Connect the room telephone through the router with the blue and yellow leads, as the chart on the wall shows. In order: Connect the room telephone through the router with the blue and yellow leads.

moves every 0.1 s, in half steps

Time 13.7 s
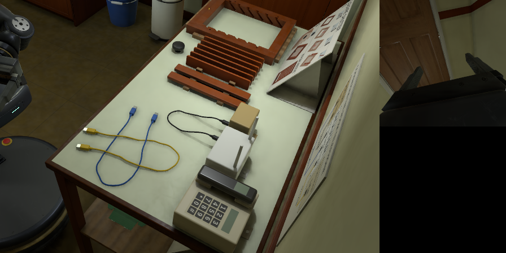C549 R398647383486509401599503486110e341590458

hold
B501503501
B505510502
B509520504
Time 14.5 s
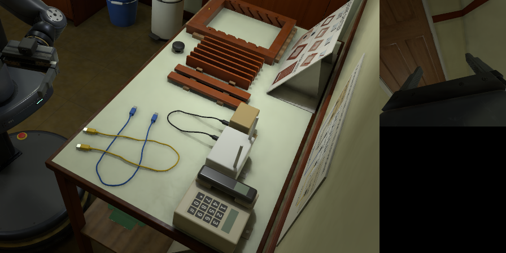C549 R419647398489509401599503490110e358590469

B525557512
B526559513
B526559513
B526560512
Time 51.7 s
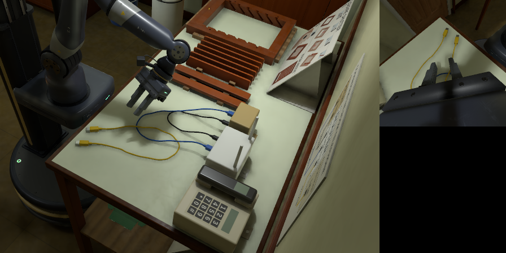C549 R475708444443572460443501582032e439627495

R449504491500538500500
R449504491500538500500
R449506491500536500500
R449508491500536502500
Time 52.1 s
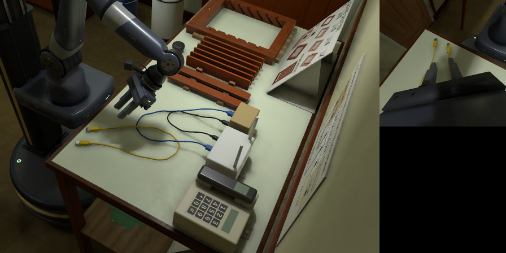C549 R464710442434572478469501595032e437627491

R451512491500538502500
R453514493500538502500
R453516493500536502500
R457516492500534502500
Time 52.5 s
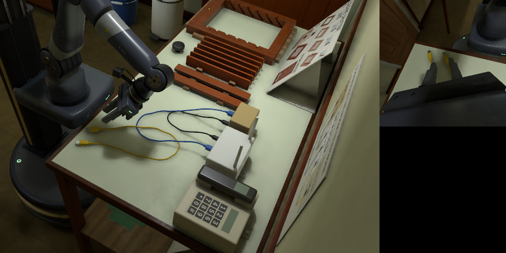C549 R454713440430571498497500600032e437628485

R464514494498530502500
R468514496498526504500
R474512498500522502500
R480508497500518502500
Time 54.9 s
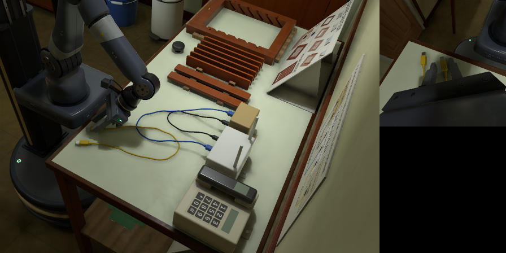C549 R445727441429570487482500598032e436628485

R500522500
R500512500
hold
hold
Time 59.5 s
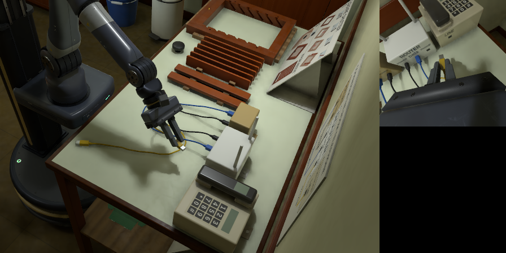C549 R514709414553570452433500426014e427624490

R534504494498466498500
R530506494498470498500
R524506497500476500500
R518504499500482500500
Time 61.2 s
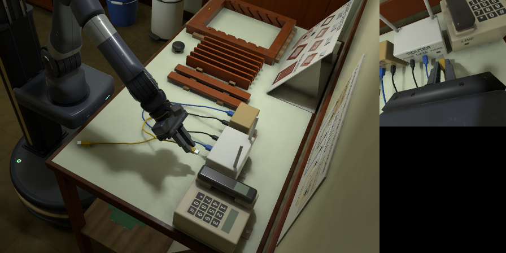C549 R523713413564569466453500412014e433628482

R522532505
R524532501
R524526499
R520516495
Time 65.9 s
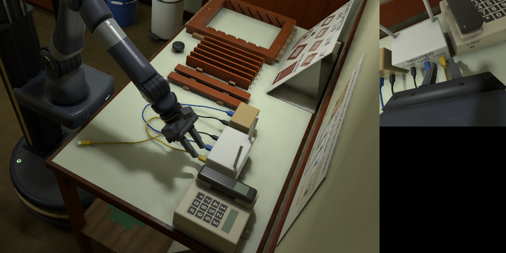C549 R528713413561569461445500416032e437629482

R462472508500536500500
R458480504500538502500
R456484503500538502500
R452490503500540500500
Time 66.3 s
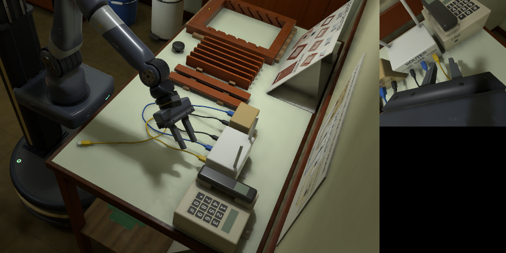C549 R520709414548570446425500434032e433626489

R450492501500540500500
R450496501500538500500
R448498503500538500500
R448498505500540500500
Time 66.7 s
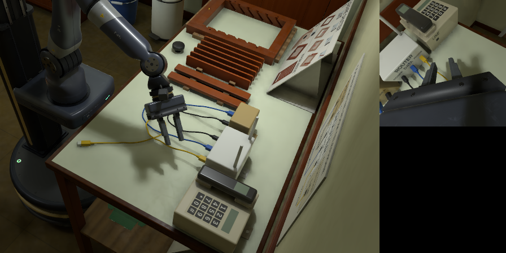C549 R509708415530570435409500458032e430625492

R448498503500540500500
R448500503500538500500
R448500505502538500500
R448500507502538500500
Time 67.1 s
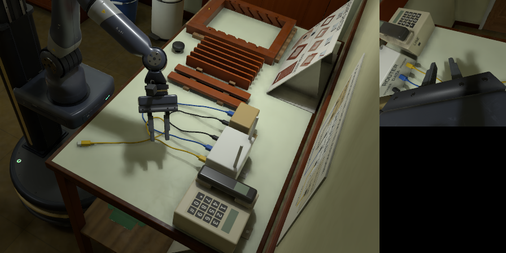C549 R498708416510570430401501486032e429624494

R448500507500538502500
R446500507500538502500
R448500507502538500500
R448498507502538500500
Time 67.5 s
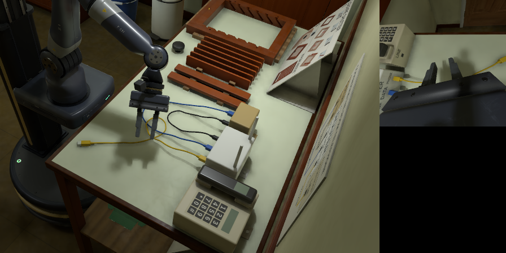C549 R486708418490571430401501515032e429624494

R448498507500538500500
R448500509500538500500
R448500509502538500500
R448500509502538500500
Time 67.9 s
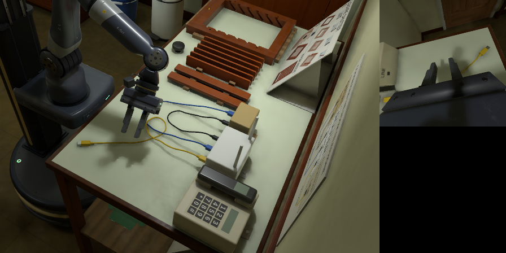C549 R475708419471571436409501542032e429624494

R448502509500538500500
R448502509500538500500
R451504511500538500500
R453506511500538502500
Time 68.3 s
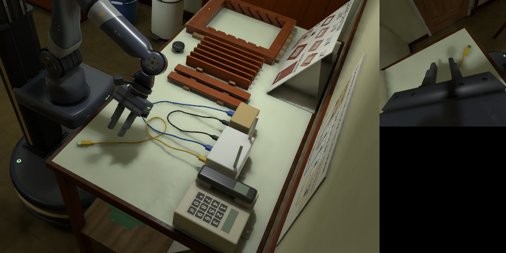C549 R464708422454572448425501567032e430625492

R453510511500536502500
R455512511500536502500
R455512511498538502500
R457514511498538502500
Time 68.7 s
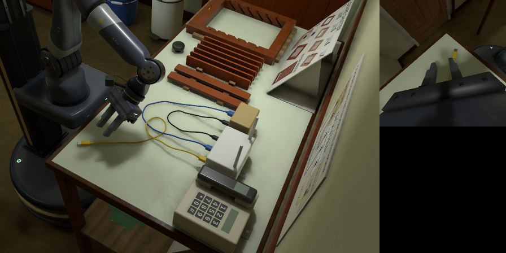C549 R454711424440571462447500585032e432626489

R459516510498536502500
R465516510498530502500
R469514510500526502500
R476512507500522502500
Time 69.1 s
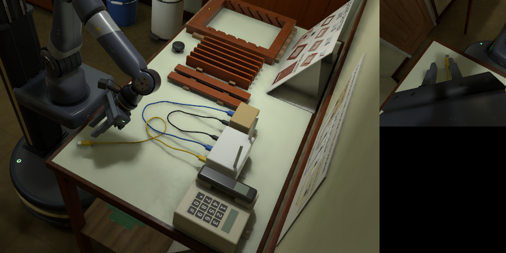C549 R446715426432570477469501595032e433627485

R482510505500518502500
R488506503500512500500
R490502503500506500500
hold
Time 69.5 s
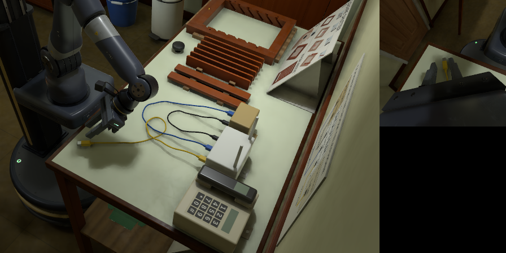C549 R444716427430569484478500598032e434628483

R498500500
hold
R500500500
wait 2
R498506500500502500500
R494516498500506500500
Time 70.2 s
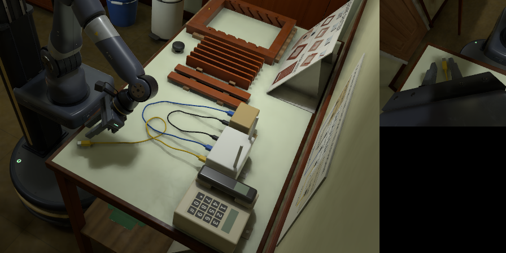C549 R443717427429569484479500598032e434628483

R492528496500510500500
R490538495500512500500
R490542495500510500500
R492540496
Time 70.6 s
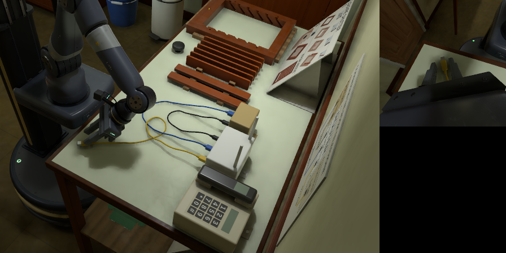C549 R442725426428569490487500599032e437631477

R496528500500502498500
R500516500
R500506500
R500502500
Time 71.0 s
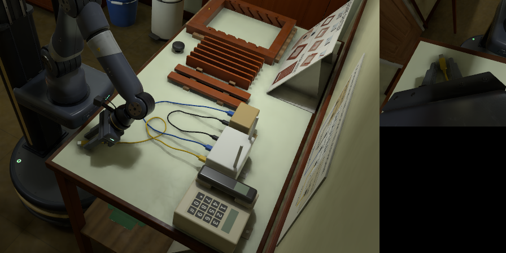C549 R441729426429569491488500599032e439632476

R498500500500500500468
hold
hold
R500498500
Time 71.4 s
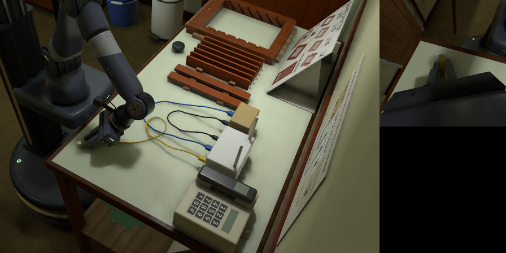C549 R441729426428569491488500599015e439632475

hold
hold
hold
hold
R500486500
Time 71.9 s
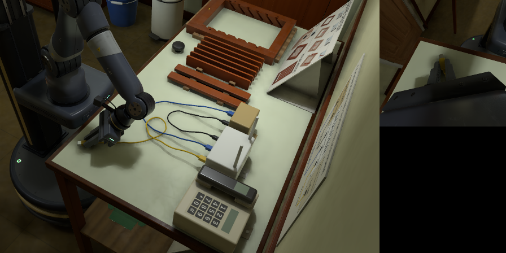C549 R441729426428569491488500599014e439632475

R502472498500496500500
R507466490500484500500
R513468481500474498500
R521470475500466498500
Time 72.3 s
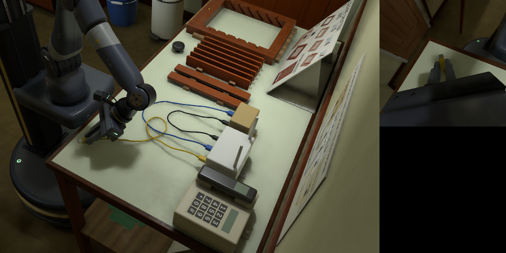C549 R444722423431570481474500596014e436630479

R522476473500462498500
R524480473500462498500
R527482474502462498500
R531484476502462498500
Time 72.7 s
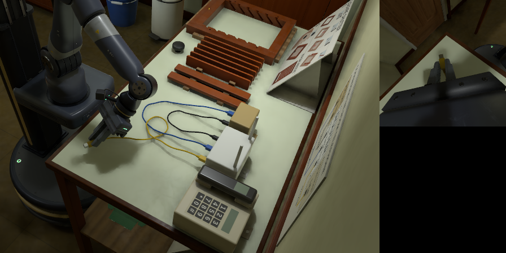C549 R450717417440571463447500585014e433628484

R533486476500460498500
R533488478500460500500
R535488480500462500500
R537490480500462498500
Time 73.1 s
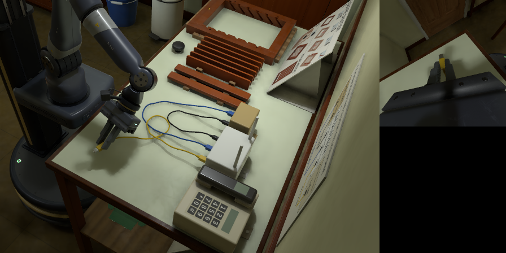C549 R458715412454571447424500565014e431626487

R537490480500462498500
R537492480500462500500
R537492482500462500500
R539494484500462500500
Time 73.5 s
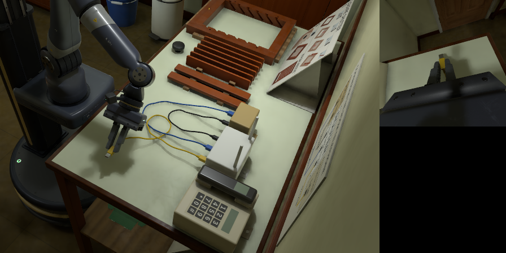C549 R466713408471571436409500541014e429625489

R541492484500460500500
R541494482500460500500
R539494484500462498500
R539492484500462498500
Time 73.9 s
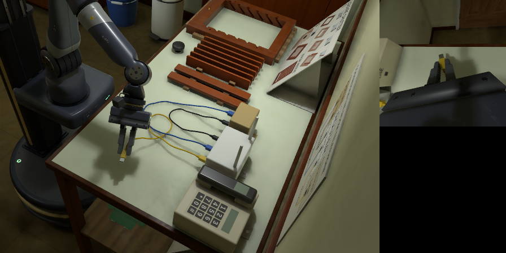C549 R475712404492571430401500512014e427624490

R539492484500462500500
R539494486500462500500
R541494486500462500500
R539494486498460498500
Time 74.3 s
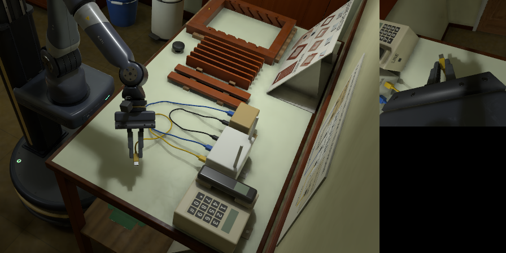C549 R484710401512571430401500483014e425624490

R539494486498460498500
R539494488500462500500
R541494488500462500500
R539496488500460498500
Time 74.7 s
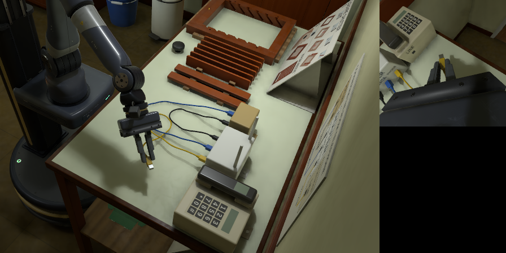C549 R493709398532570436411500455014e425624488

R539496488500460498500
R537496488498462498500
R537498490498462498500
R536500492498462500500
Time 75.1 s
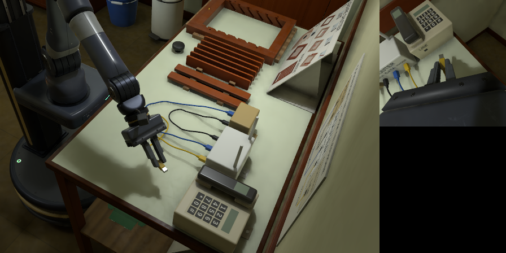C549 R502709395549569447427500432014e427626483

R536502492500462500500
R534504492500464498500
R530506494500470498500
R522506497500476498500
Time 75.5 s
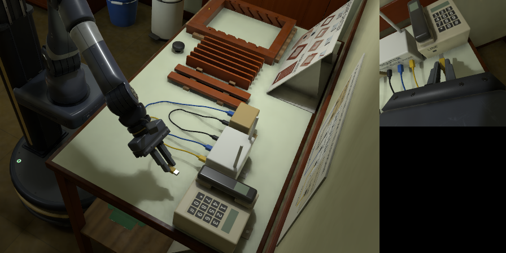C549 R509710393561569460445500416014e429629477

R516504497500480500500
R510502497500486500500
R506500500500492500500
hold
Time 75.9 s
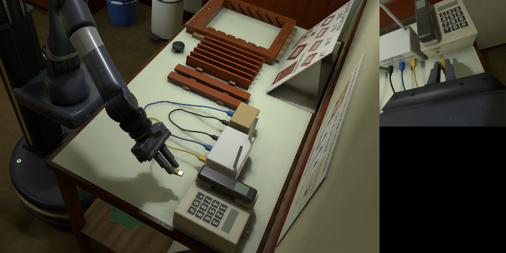C549 R511711393564569466453500412014e431630473

R500500500
hold
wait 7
R504504502500498498500
R510512503
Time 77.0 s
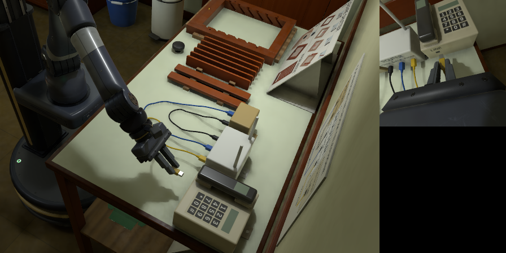C549 R511711393564569466453500412014e431631473

R516524503498498498500
R522530505498500496500
R526530502498500496500
R524524499
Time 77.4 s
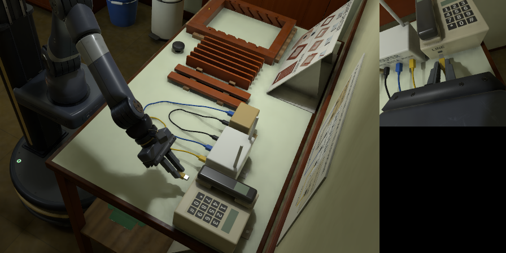C549 R516718393566567466454500411014e435633470

R518516495
R514508495
R512502493
R512500493
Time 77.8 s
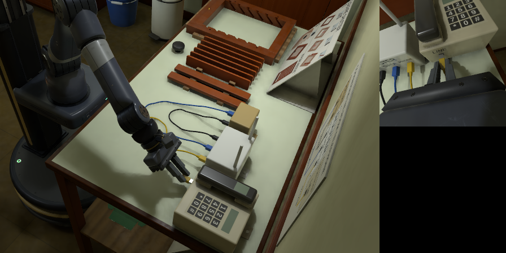C549 R520720392566567466454500411014e438635468

R512498493
R512498493
hold
R506498498
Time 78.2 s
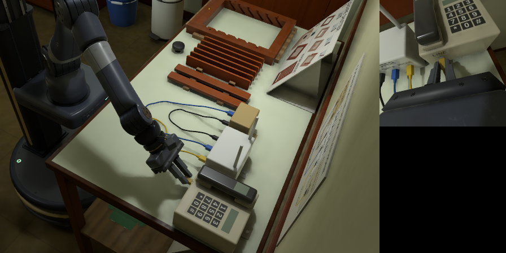C549 R521720391566567466454500411014e439636467

hold
hold
R512498495
R517498491
R521498489
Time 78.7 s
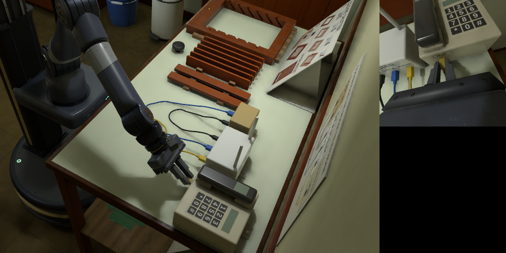C549 R522720390565568466454500411014e439637467

R519498491
hold
hold
R510498495
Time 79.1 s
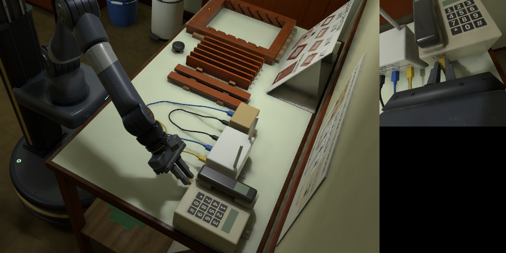C549 R522720390565568466454500411014e440637466

R504498498
R500498500
R498498502
R498498502
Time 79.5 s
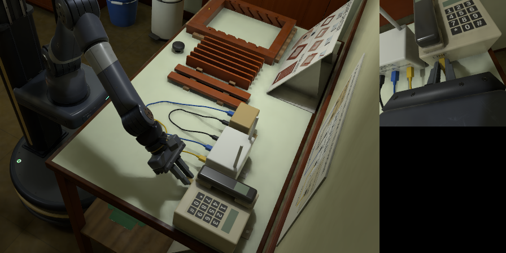C549 R522720390566567466454500411014e439636467

hold
R498498502
hold
R498498502500498500518
hold
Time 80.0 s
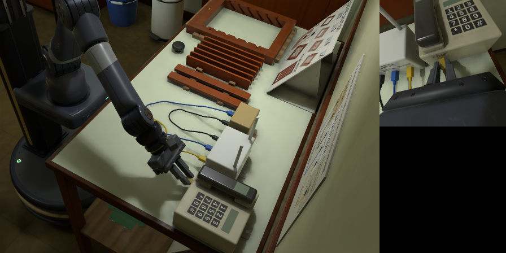C549 R522720391566567466454500411020e439636467

hold
hold
hold
hold
R492488502
